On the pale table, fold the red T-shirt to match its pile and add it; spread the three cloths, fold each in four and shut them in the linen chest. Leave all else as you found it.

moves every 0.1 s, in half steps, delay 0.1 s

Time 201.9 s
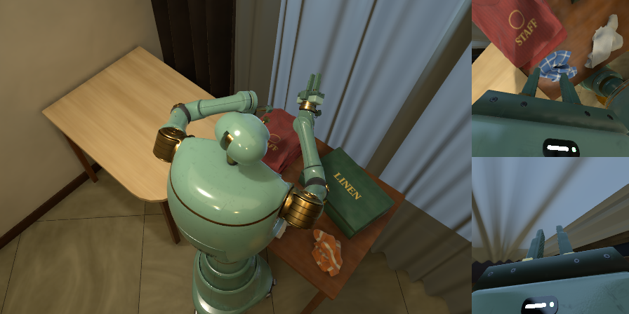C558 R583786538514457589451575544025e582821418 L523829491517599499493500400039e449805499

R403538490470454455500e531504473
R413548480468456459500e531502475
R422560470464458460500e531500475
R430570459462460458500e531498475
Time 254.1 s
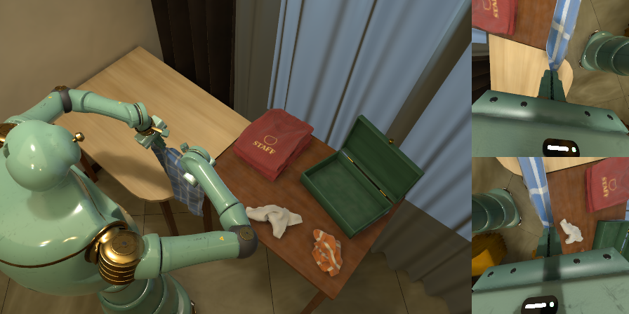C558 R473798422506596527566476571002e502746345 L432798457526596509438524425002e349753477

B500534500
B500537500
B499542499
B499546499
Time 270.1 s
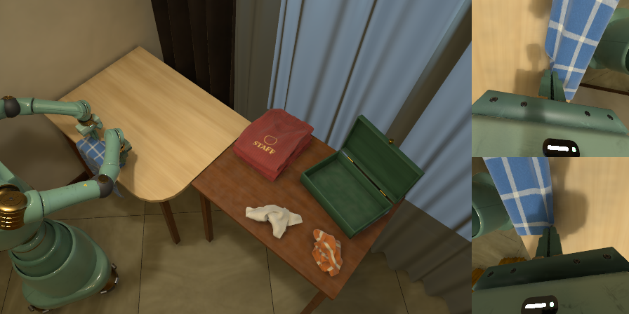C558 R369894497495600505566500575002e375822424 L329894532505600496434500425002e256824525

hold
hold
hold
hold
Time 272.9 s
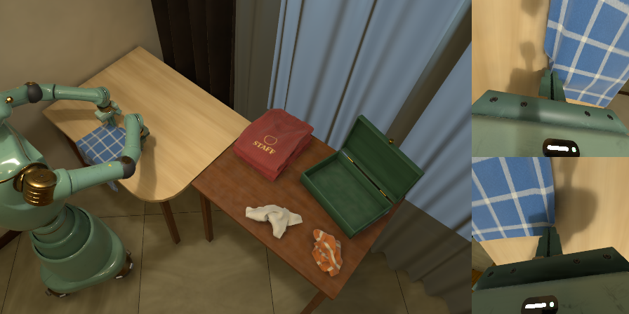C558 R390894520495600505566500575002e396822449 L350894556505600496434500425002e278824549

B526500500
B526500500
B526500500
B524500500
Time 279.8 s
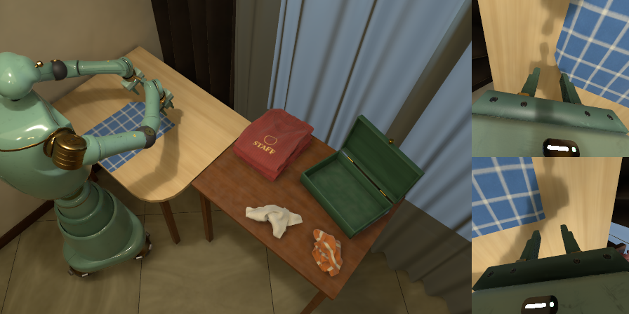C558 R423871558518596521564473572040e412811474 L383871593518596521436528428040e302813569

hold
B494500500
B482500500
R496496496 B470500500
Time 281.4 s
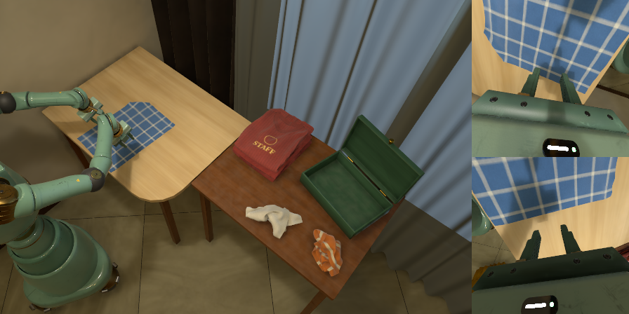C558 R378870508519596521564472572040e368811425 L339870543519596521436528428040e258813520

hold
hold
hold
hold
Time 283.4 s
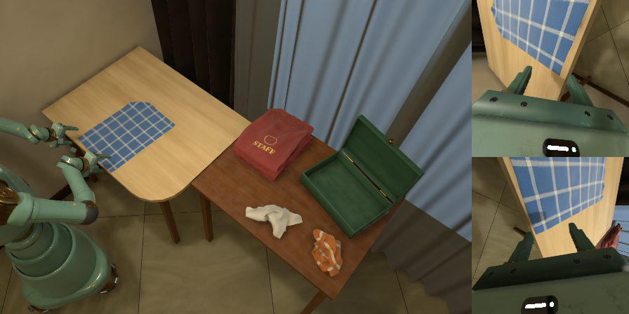C558 R351888490546573551548431554070e362832401 L304888531545573552452569446070e211826514

R498532496514500489500e488510499 L498532496513500487500
R498522498510498492500 L500522496510500492500
L500512498
hold
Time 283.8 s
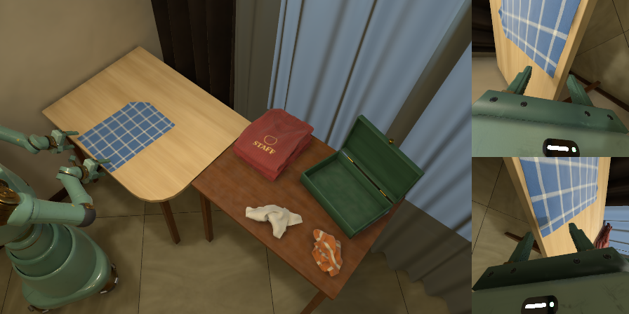C558 R350895489551564558542423548070e359834400 L304895531551564557457577452070e210830509

R500500500
hold
L500500500
R502506498 L498506500
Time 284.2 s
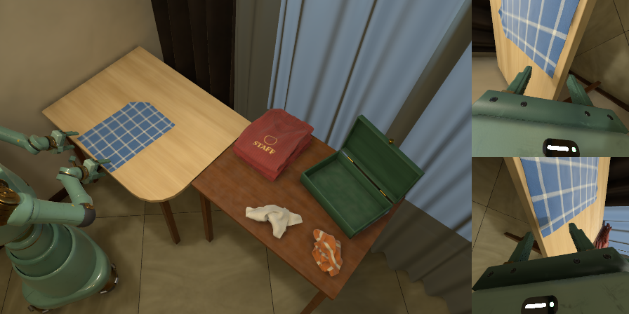C558 R350895489551564558542423548070e359835400 L304895531551564558458577452070e210831508

R502514498500502500497 L498514502500500500497
R504524496 L500524504
R504532496 L500530506
R504532498 L502530506
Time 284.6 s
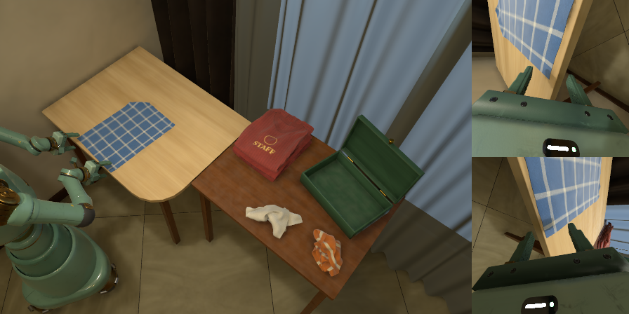C558 R351900489551564557542423548067e357835401 L304900532551564558458577452067e211832507

R504526498 L504526508
R504524500 L507522512
R502520502 L511520514
R502514502 L513514513
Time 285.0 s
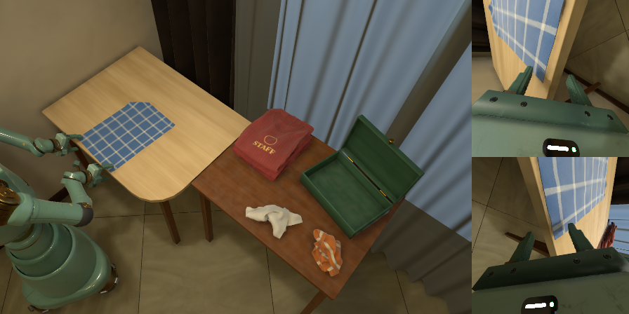C558 R352905489551564557542423548067e355836402 L305905534551564558458577452067e215833506

R502508502 L511508512
hold
hold
hold
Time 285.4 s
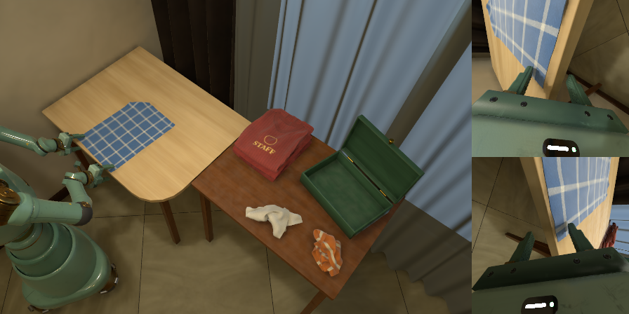C558 R352906489551564557543423548067e355836402 L307906536551564558458577452067e217834506

hold
R500504500 L500502500
R500506500 L500506500
R500506498 L500506500
R498506498 L500506500
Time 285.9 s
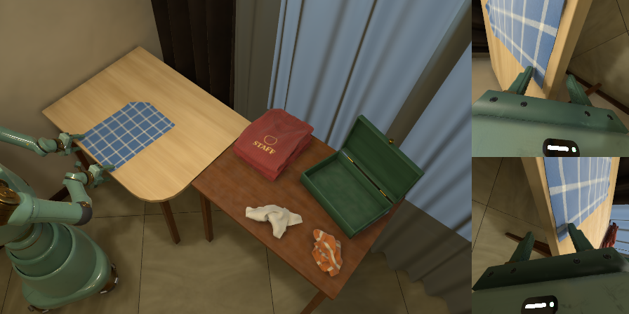C558 R352907489551564557542423548067e354836403 L307907536551564558458577452067e217834506

hold
L498500498
R500500500
L500500500
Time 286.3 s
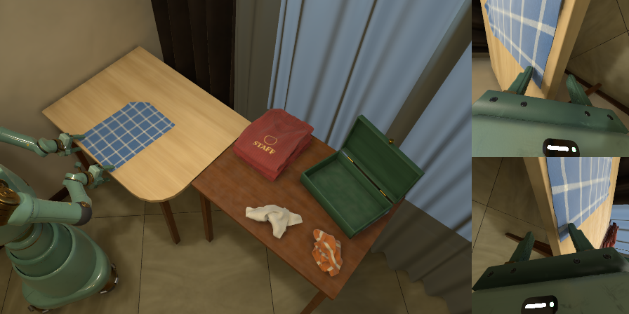C558 R352908489551564557542423548068e354837403 L307908536551564558458577452068e217834506

Le504494508
hold
hold
hold
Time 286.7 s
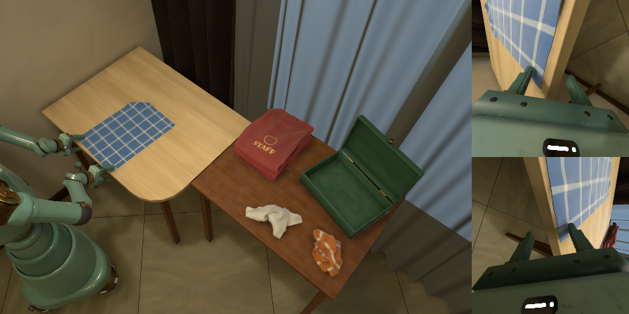C558 R352908489551564557542423548068e354837403 L307908536551564558458577452068e218833507

L500502500
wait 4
R500502500
hold
hold
R498502498498500502500 L498502496
R496502496 L494500492
R494502490 L487500489
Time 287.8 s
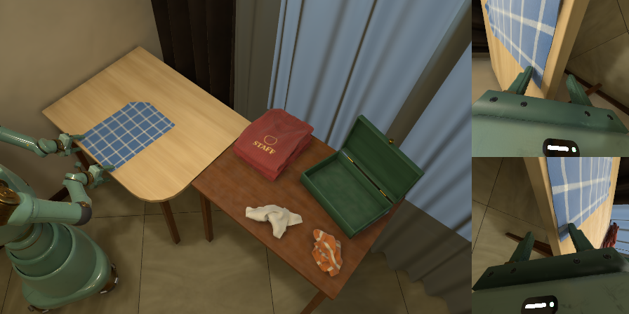C558 R352908489551564557543423548068e354837403 L306908535551564558458577452068e218834507

R489502486500500500497 L485500485
R487502487500500500497 L485500483
R487502487 L485500481
R489502486 L485500483
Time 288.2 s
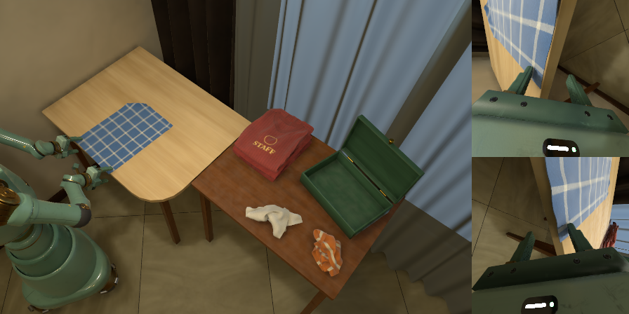C558 R350908487551564558542423547066e353838401 L303908531551564558458577452068e214834505

R489502486e502500496 L485500485
R491502488 L487500489
R496502492 L492500490
hold
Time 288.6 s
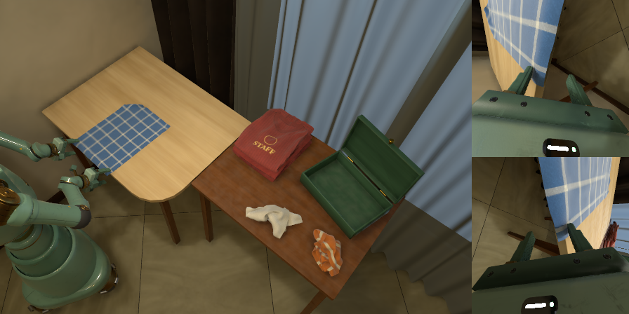C558 R348908485551564557542423548066e354838400 L300908529551564558458577452068e212834504

hold
hold
R502498502500500500497 L504496504500500498495
R506494506502500498488 L508492508502500496486
R511490512504500496500 L513490513506502496500
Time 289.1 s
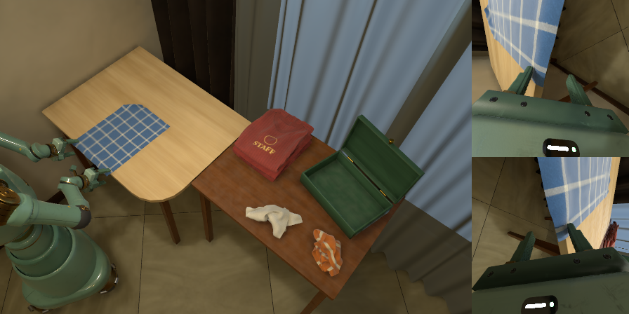C558 R348907485552563558542423547063e354838400 L301907529551563558458577452063e212834504

R513492515506500496486 L515490515508502496486
R513488515506500496500 L515488513506500494500
R508492508504500496485 L508492508504500496485
R502488500 L500486502
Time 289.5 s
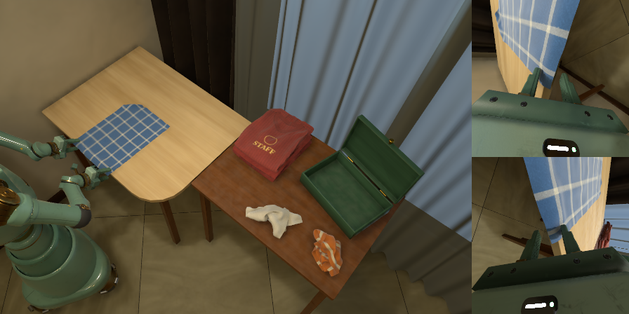C558 R351904488554558560539419544028e354837401 L304904532554558561462581457031e212834504

R496490492500500500489 L496488498500500500487
R496486494 L496488496
R494490494500500502493 L498488498500500500491
R496492494 L496490494
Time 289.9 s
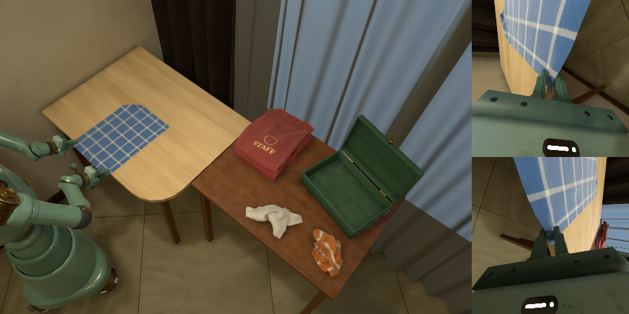C558 R350902487554558561539418543006e355837399 L303902531555558561462582457010e210834504

R496496494500500500495 L498494498500500500494
R498498496 L498498496
R498500498
R498500498 L498500498
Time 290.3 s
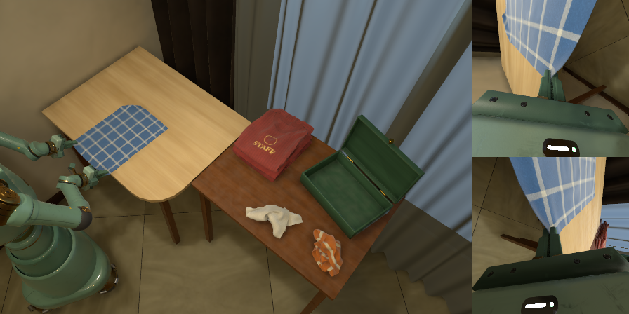C558 R349901486554558561539419543002e355837398 L302901530555558561462582457002e210833504

hold
hold
hold
hold
R502490502496500502500 L500490500496500504500
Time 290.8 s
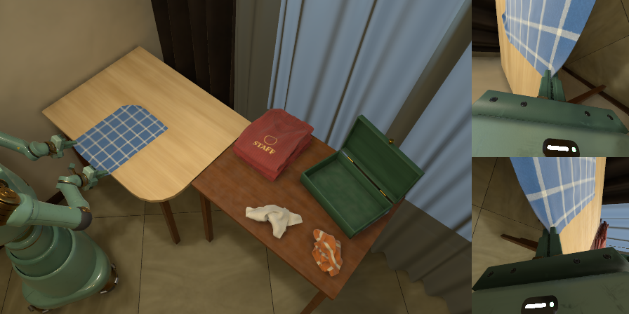C558 R349901486554558561539419543002e355838398 L302901530555558561462582457002e210833504

R504480506490500508500 L500480502492500508500
R508466510485500513500 L502466504485498515500
R511454514481500517500e535474514 L506456506479498519500
R513450511477498521500 L508452504477500521500
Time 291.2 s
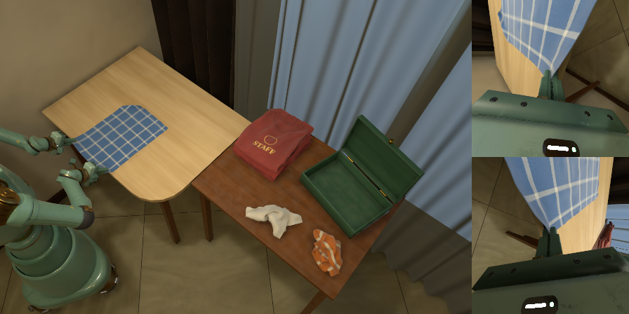C558 R350896487550567556544425550002e357836398 L302896531549566556456575450002e209831507

R512450509475500523500 L508452504475500521500
R514452505473500521500 L512452499473500523500e528470541
R516452503473500521500 L516452497473500523500e538472538
R520452499475500523500 L520452495475500523500
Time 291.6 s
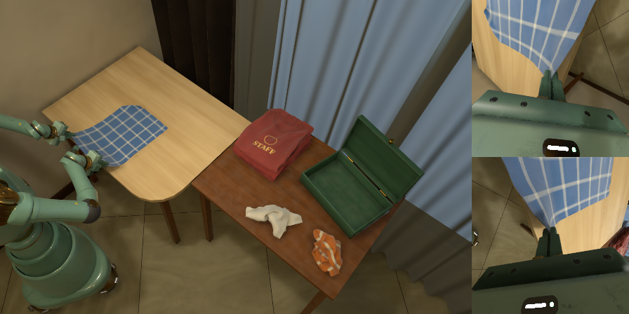C558 R353885489538583542554444562002e365830402 L304885531537582543446557438002e213825516

R524450497475500523500 L522448493473500523500
R526450493473500523500 L524450493473500523500
R528450491473500521500 L528450491475500523500
R529450487473500521500 L530450491475500523500
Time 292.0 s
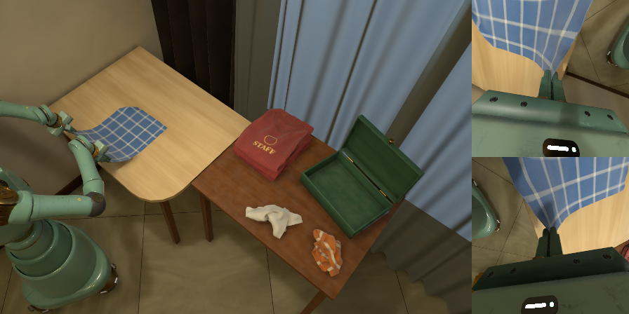C558 R359873488521595523563469572002e372821407 L310874529521595524437531429002e226819522

R529452485475502521500 L531450489475500523500
R523462487479502517500 L528458491479500519500
R518474491485500513500 L520470493487500513500
R508484496 L508486496492500504500
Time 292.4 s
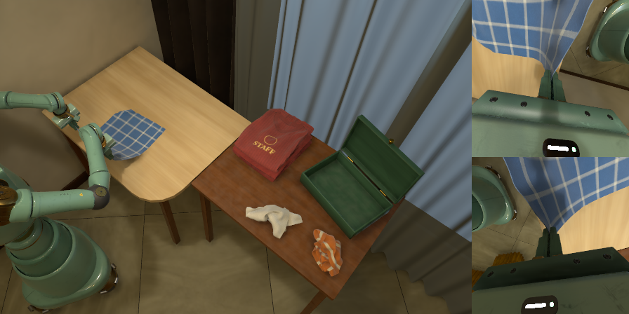C558 R364865485508599509566488575002e376814410 L316865528507599509434512426002e239814525

L502494498
R500500498 L498498500500500500500
hold
L500500500
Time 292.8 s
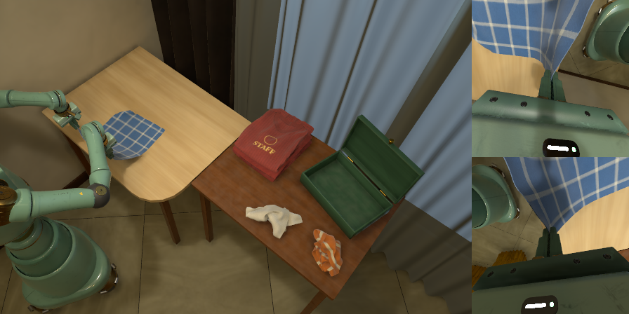C558 R364864485507599508566489575002e376814410 L316864527507599508434511426002e240813525

hold
R500498498
R500492498e502486502 L500494500e500488502
R500484500e504474502 L500486500e500476502
R498476500e502468502 L498476498e500468502
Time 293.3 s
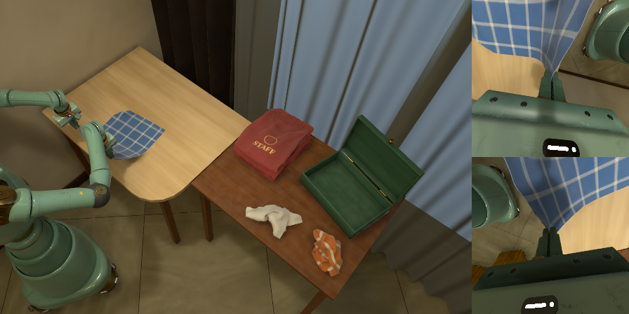C558 R364863485507599508566489575002e377811410 L316863528507599508434511426002e240811526

R498468500e500462500 L498468498e500462500
R498462500e498456500 L500460500e500456498
R500454500e498450500 L500454498e502450498
R500448498e500448500 L500450496e500448500
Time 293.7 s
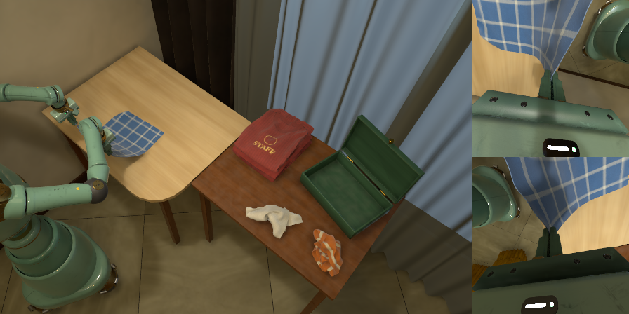C558 R364855485507599508566489575002e376802410 L316855528507599508434511426002e240801526

R500448498e502446500 L500448498e500448502
R500454498e500450500 L500454500e500450500
R500460498e496456500 L498458500e500454498
R498458500e496456500 L500458500e500456496
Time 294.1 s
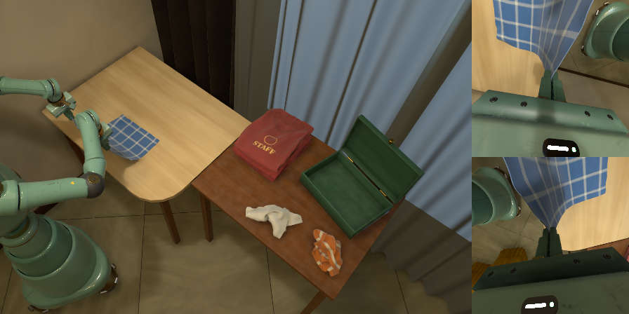C558 R365846485507599508566489575002e377793410 L316846527507599508434511426002e240793526

R498456500e496454500 L500458500e500456498
R498460500e496456500 L498462498e500456498
R500458500e498454500 L498458500e500454498
R500460498e498456500 L500458500e500456498
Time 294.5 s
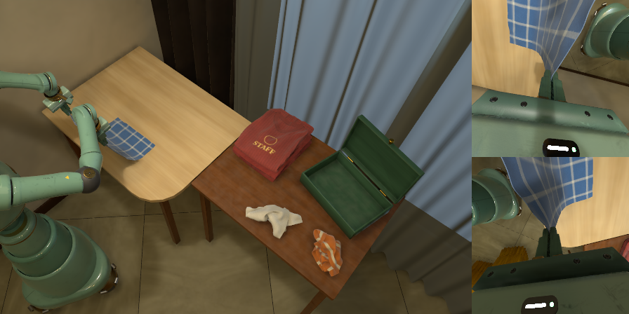C558 R364835485507599508566489575002e376781410 L316836527507599508434511426002e240781525

R500458498e498456498 L500456500e502456498
R500460498e498456500 L500458498e500456498
R500456500e498456500 L500458498e500456498
R498458500e498456500 L498458500e500456498
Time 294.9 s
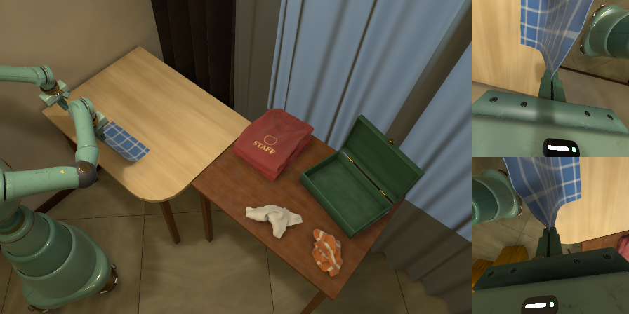C558 R364826485507599508566489575002e375771410 L316826527507599508434511426002e240771525

R498458498e498454500 L498456500e500454500
R500456498e500454500 L498456500e500454500
R500456500e500456500 L500458500e502454500
R500462500e498458500 L500462498e502458498
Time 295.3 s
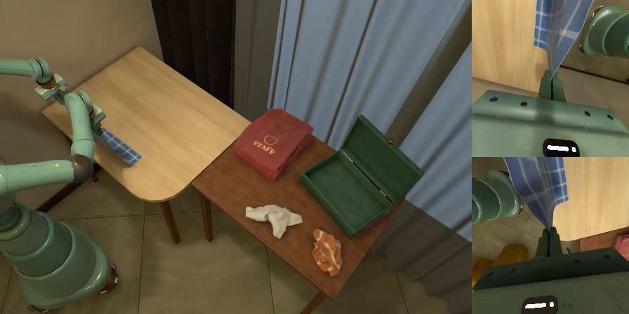C558 R364817485507599508566489575002e375762410 L316817528507599508434511426002e240761525

R500456500e500456500 L500456498e502456500
R500458498e500458500 L500458498e500458500
R500460498e500458500 L498460500e500458500
R500460498e500456500 L498460500e500458500
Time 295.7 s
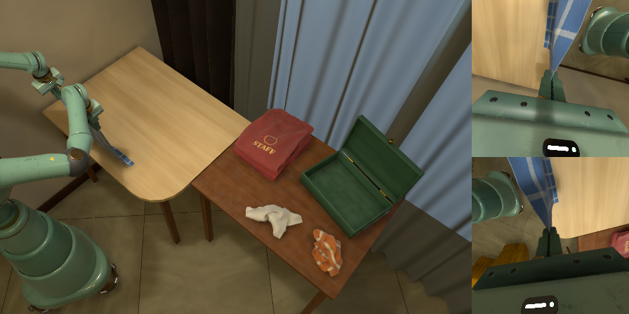C558 R364810485507599508566489575002e375755410 L316810527507599508434511426002e240754524

R500456500e500454502 L500456500e502456500
R498458500e500458502 L500458498e502456500
R498458500e500458502 L500458498e502456500
R500460498e500458500 L498460500e500458500
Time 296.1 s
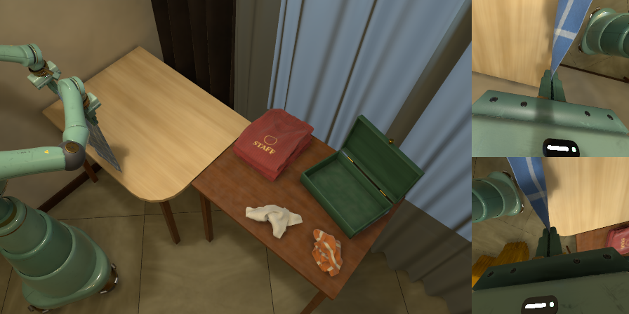C558 R364800485507599508566489575002e375743410 L316800527507599508434511426002e240743525

R500460498e500456500 L498460500e500456500
R500464498e498458500 L498464500e502458500
R500468500e498462500 L500470500e502462498
R498476500e498472502 L500478498e502472498
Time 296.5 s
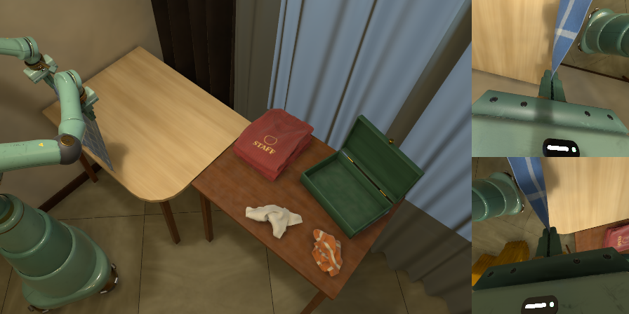C558 R364793485507599508566489575002e375736410 L316793528507599508434511426002e240736524

R498488500e500486500 L500486498e502484500
hold
R500496498
R500496498
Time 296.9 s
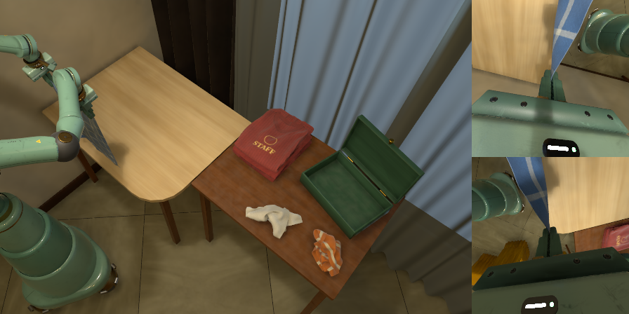C558 R364791485507599508566489575002e375732410 L316791527507599508434511426002e240732524

hold
hold
hold
hold
